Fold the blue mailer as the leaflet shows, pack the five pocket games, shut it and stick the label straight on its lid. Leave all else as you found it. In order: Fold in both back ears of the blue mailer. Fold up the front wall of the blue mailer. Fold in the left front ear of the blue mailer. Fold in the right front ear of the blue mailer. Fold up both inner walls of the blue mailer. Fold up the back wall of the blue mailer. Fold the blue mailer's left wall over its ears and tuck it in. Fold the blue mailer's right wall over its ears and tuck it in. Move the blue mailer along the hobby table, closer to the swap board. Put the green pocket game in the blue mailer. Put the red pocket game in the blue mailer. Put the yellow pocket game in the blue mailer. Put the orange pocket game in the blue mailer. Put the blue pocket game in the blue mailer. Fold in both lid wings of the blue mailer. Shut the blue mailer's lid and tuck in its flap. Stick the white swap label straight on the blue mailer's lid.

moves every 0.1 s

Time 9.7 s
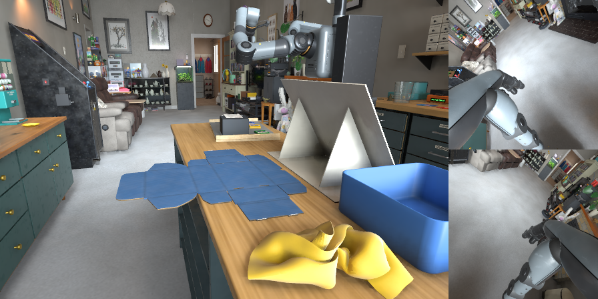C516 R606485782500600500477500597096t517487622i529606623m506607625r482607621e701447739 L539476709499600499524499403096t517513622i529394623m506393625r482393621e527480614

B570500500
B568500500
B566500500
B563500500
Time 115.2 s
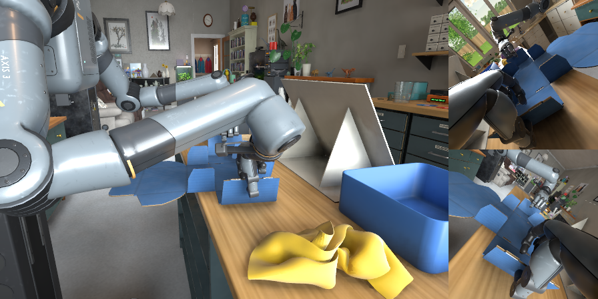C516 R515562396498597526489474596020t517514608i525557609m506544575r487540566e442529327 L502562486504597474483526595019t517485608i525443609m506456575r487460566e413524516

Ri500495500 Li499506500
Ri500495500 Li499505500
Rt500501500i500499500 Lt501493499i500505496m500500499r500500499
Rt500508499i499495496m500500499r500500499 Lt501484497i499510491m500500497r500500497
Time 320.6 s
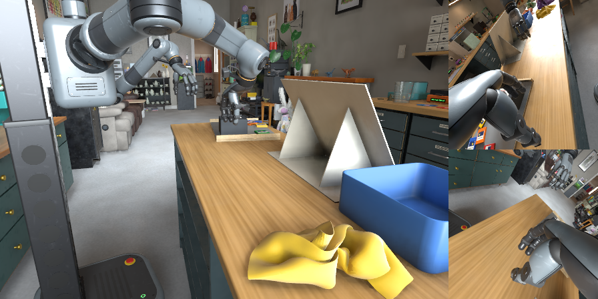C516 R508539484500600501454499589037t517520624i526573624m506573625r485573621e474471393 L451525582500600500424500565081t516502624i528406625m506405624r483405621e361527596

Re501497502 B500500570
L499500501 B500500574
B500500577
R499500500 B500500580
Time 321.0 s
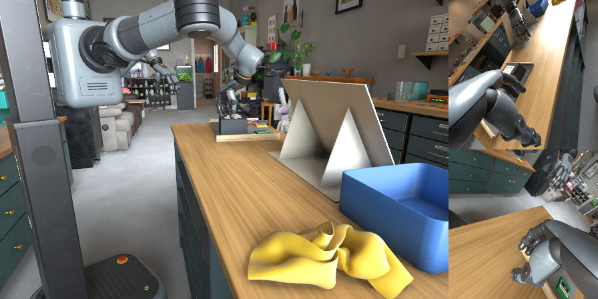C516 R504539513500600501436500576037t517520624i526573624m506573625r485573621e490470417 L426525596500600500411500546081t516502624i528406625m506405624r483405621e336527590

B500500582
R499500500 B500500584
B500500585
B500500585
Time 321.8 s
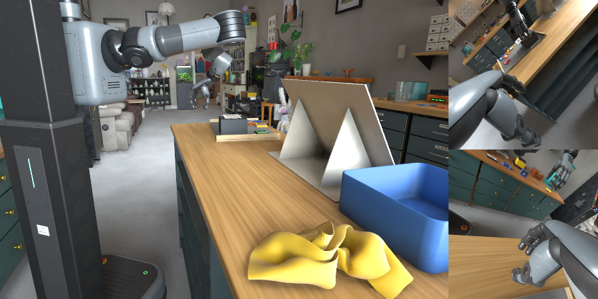C516 R471539571500600500406500535037t517520624i526573624m506573625r485573621e506470481 L363526606500600500400500497081t516502624i528406625m506405624r483405621e287527557

B500500578
B500500575
B500500572
B500500568
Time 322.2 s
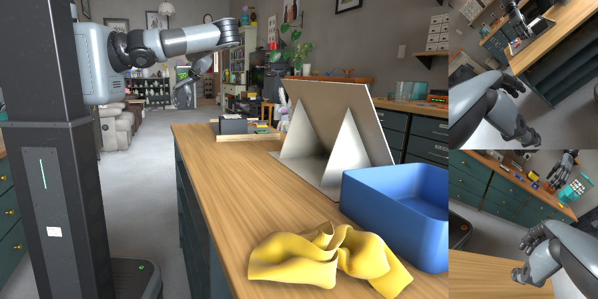C516 R448539591500600500401500513037t517520624i526573624m506573625r485573621e503470511 L335526600500600500403500474081t516502624i528406625m506405624r483405621e272527534

B500500563
B500500558
B500500553
R501500500 L501500500 B500500547
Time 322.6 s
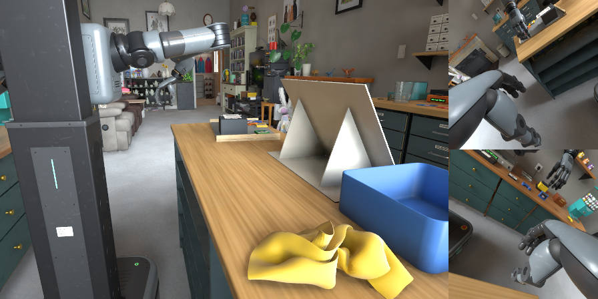C516 R429539601500600500400500497037t517520624i526573624m506573625r485573621e495470533 L316526591500600500409500459081t516502624i528406625m506405624r483405621e264527515

B500500541
L501499500 B500500535
B500500529
R501500499 L501500500 B500500522
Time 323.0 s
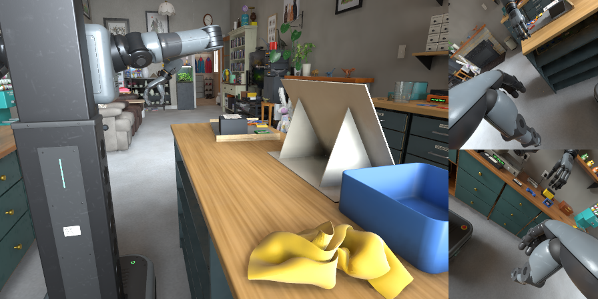C516 R413539607500600500401500484037t517520624i526573624m506573625r485573621e488470546 L302525583500600500415500448081t516502624i528406625m506405624r483405621e261527502

B500500515
L501500500 B500500509
R501500500 B501500503
B505500500
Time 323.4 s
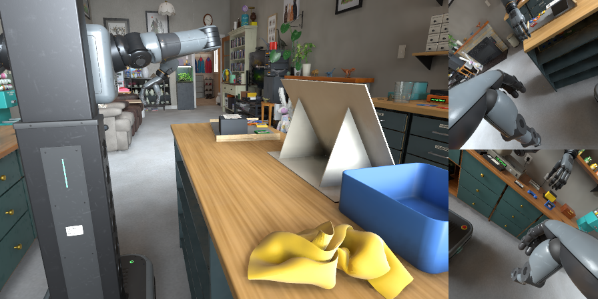C516 R409539608500600500402500481037t517520624i526573624m506573625r485573621e486470550 L299525580500600500417500445081t516502624i528406625m506405624r483405621e260527499

B512500499
B520500499
L499501503499500500500 B527500499
B534500499
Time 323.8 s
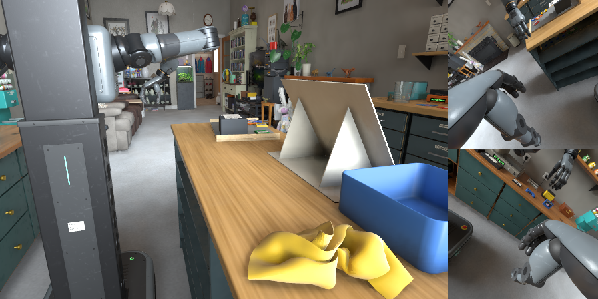C516 R407539615499600501402500481037t517520624i526573624m506573625r485573621e484470557 L297525588500600500416500445081t516502624i528406625m506405624r483405621e258527507

B541500500
R500500501 B546500500
B551500500
B557500500
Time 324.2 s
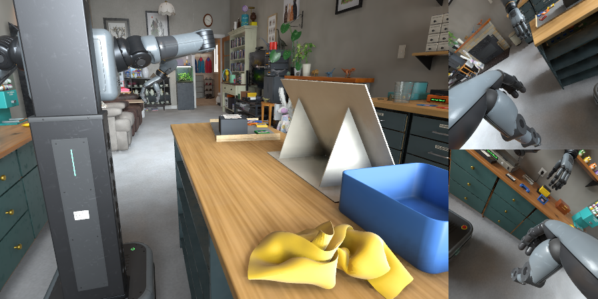C516 R403539632499600500402500481037t517520624i526573624m506573625r485573621e479470576 L293525604500600500416500445081t516502624i528406625m506405624r483405621e253527526

B561500500
B564500499
B567500499
B570500499
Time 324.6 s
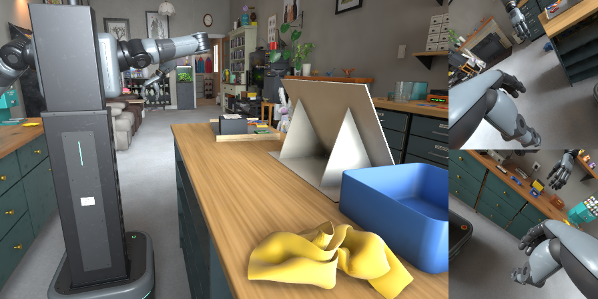C516 R395539662499600500402500481037t517520624i526573624m506573625r485573621e472470603 L285525635500600500416500445081t516502624i528406625m506405624r483405621e245527553

B571500500
B571500500
B571500500
B570500499
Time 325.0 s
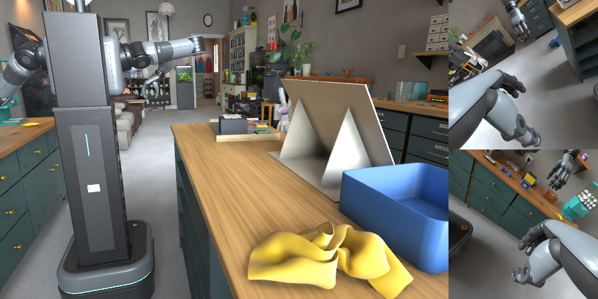C516 R387539692500600500402500481037t517520624i526573624m506573625r485573621e464470633 L276525665500600500416500445081t516502624i528406625m506405624r483405621e237527584

B569500499
B566500499
B563500500
B559500500
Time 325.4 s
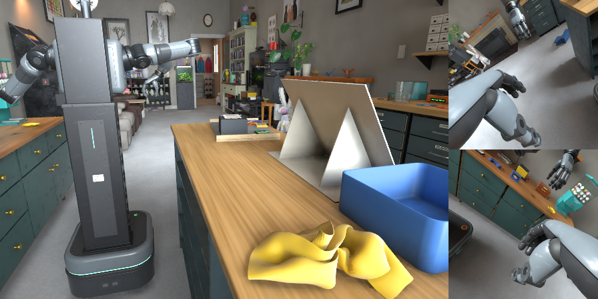C516 R380539720500600500402500481037t517520624i526573624m506573625r485573621e456470661 L269526694500600499416500445081t516502624i528406625m506405624r483405621e230527612

B555500500
B549500500
B544500500
B538500500
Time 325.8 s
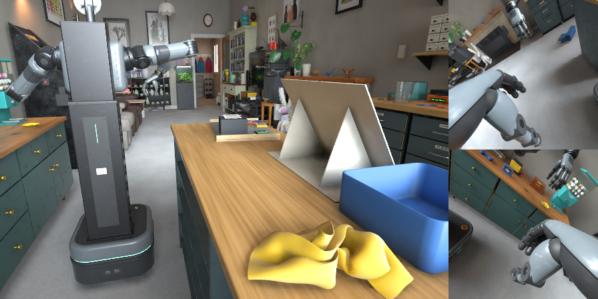C516 R374539742500600500402500481037t517520624i526573624m506573625r485573621e451470683 L263526715500600499416500445081t516502624i528406625m506405624r483405621e224527634

B531500499
B524500500
B517500500
B509500500
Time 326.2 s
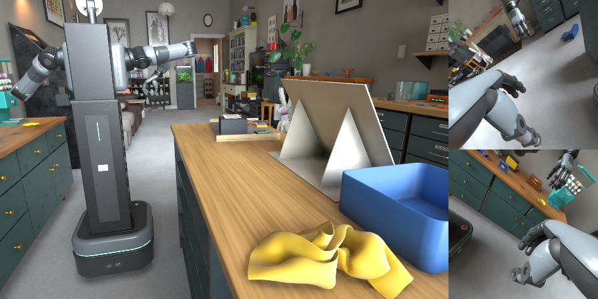C516 R371539752500600500402500481037t517520624i526573624m506573625r485573621e448470693 L261526725500600499416500445081t516502624i528406625m506405624r483405621e221527645

B504500498
B506500492
B513500481
L501501502 B522499468
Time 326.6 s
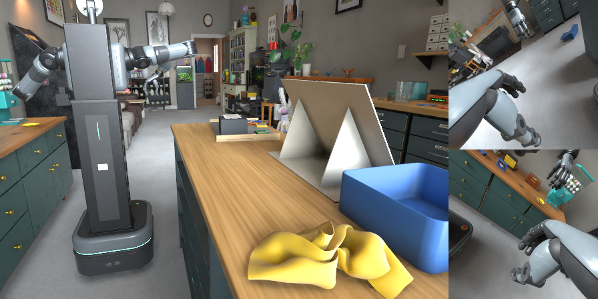C516 R373539754500600501401500484037t517520624i526573624m506573625r485573621e448470694 L262525730500600500415500448081t516502624i528406625m506405624r483405621e221527651

R501502503 B530499456
B537498448
L501500502 B543498441
R501500500 B548497434
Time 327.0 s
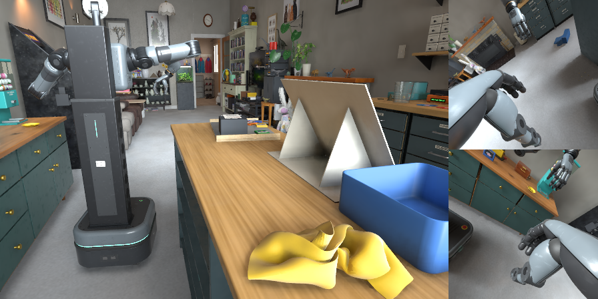C516 R387539762500600501400500497037t517520624i526573624m506573625r485573621e455470691 L274525752500600500409500459081t516502624i528406625m506405624r483405621e223527684

L501500501 B552496428
R502501501 B554496424
B556496424
B556496425
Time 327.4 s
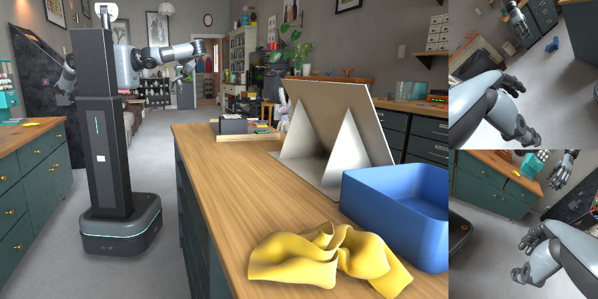C516 R417539771500600500402500522037t517520624i526573624m506573625r485573621e463470686 L305525790500600499401500483081t516502624i528406625m506405624r483405621e236527731

B555496425
B553496428
B549497433
B544497440
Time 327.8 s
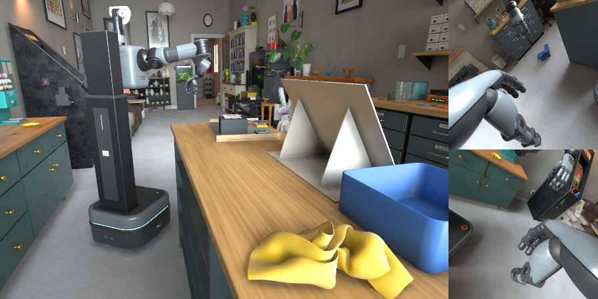C516 R444539772500600500410500543037t517520624i526573624m506573625r485573621e470470679 L339526816500600499400500506081t516502624i528406625m506405624r483405621e259527774

B538498448
R499499499 B532498457
B525499467
L498500499 B517499478
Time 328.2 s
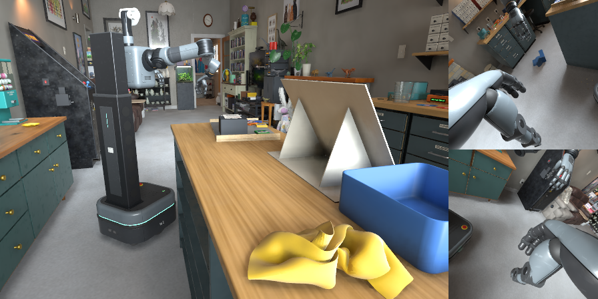C516 R461540770500600500417499555037t517520624i526573624m506573625r485573621e474470674 L363526828500600499402500520081t516502624i528406625m506405624r483405621e278527798

R498499500 B508499490
L497499498
L497498498
hold
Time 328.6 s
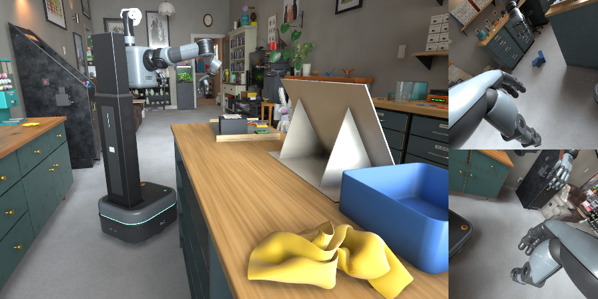C516 R462539770500600501417500556037t517520624i526573624m506573625r485573621e474470675 L365525830500600500402500521081t516502624i528406625m506405624r483405621e280527800

hold
B500500500
B503500500
B510500500
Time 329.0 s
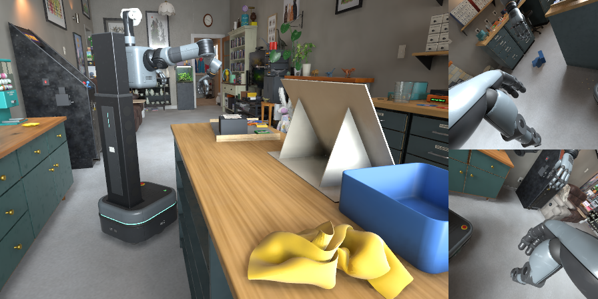C516 R462539771500600501417500556037t517520624i526573624m506573625r485573621e475470675 L365525830500600500402500521081t516502624i528406625m506405624r483405621e280527801

B519500500
B529500502
B538500504
B545501505
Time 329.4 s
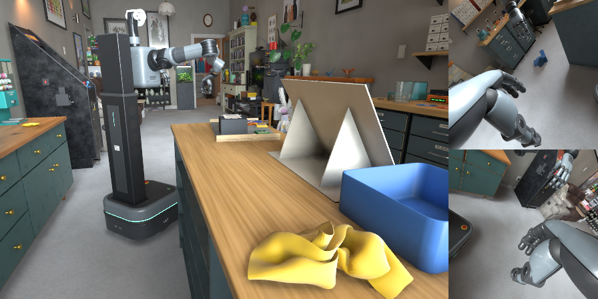C516 R469539780500600501418499557037t517520624i526573624m506573625r485573621e480470684 L372525840500600500402500521081t516502624i528406625m506405624r483405621e287527811

B552501504
B558501502
B563500500
B566500500
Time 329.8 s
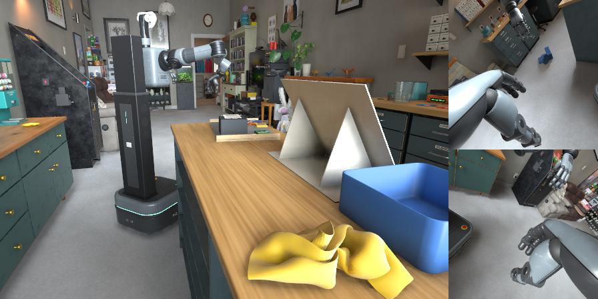C516 R481539802500600501417500556037t517520624i526573624m506573625r485573621e493470707 L383525862500600500402500521081t516502624i528406625m506405624r483405621e298527832

B568500501
B568501501
B567501501
B565500500
